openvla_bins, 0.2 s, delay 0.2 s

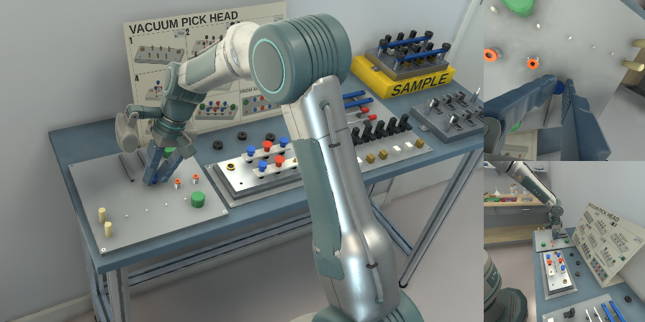R -204 37 1119, -37 77 52, -81 0 -58, 15. Camera 824, 11 -73 -67

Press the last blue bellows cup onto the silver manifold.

136 117 120 128 132 133 36
